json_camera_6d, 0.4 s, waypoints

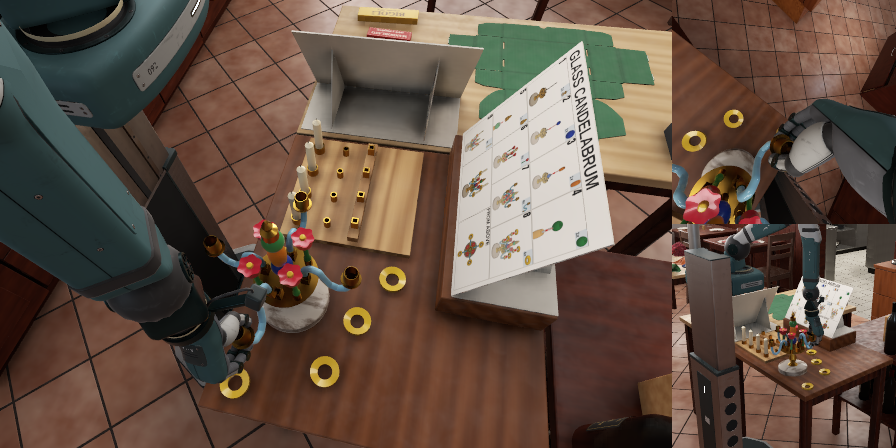R -136 163 582, 23 -3 97, -19 98 7, 19, tips 15 30 123, 24 63 125, 6 65 125. Base. Camera 799, -5 -52 -86
{"arm": {"position": [-0.136, 0.163, 0.582], "rotation": [0.954, 0.201, -0.222, -0.189, 0.979, 0.073], "gripper": 0.019, "thumb": [0.015, 0.030, 0.123], "index": [0.024, 0.063, 0.125], "middle": [0.006, 0.065, 0.125]}, "base": [0.000, 0.000, 0.000]}

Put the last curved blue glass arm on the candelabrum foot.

{"arm": {"position": [-0.135, 0.157, 0.610], "rotation": [0.959, 0.179, -0.219, -0.169, 0.984, 0.063], "gripper": 0.005, "thumb": [0.015, 0.035, 0.122], "index": [0.023, 0.059, 0.123], "middle": [0.006, 0.061, 0.123]}, "base": [0.000, 0.000, 0.000]}
